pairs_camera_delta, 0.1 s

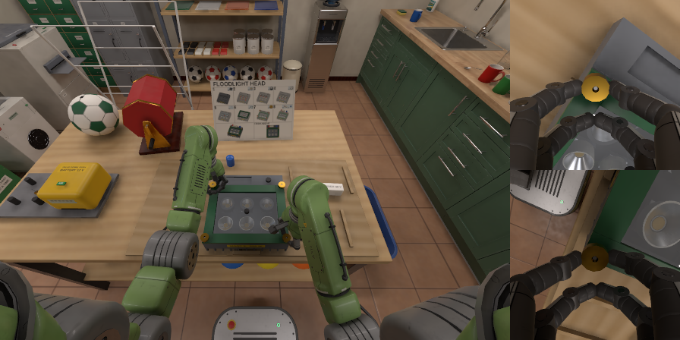R 120 213 678, -1 62 79, -43 -71 55, 22, tips 18 -19 146, 18 19 147, -18 7 142, -18 -5 142. L -154 68 794, 0 62 79, 86 -40 32, 22, tips 18 19 147, 18 -19 146, -18 -7 143, -18 6 143. Base. Head 0 52. Camera 789, 0 -62 -79

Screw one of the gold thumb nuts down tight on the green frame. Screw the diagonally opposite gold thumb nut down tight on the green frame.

R: position x=+1 y=+7 z=-5 rotation rx=-0.6 ry=+18.3 rz=+23.2 grip=-15 thumb thumb_x=+0 thumb_y=+12 thumb_z=-4 index index_x=-1 index_y=-19 index_z=-7 middle middle_x=+0 middle_y=-5 middle_z=-2 ring ring_x=+0 ring_y=+5 ring_z=-2 | L: position x=-9 y=+1 z=-2 rotation rx=-0.1 ry=+18.3 rz=+23.2 grip=-15 thumb thumb_x=+0 thumb_y=-11 thumb_z=-4 index index_x=+0 index_y=+14 index_z=-5 middle middle_x=+0 middle_y=+1 middle_z=-1 ring ring_x=+0 ring_y=-1 ring_z=-1 | base forward=+0 left=+0 turn_left=+0.0
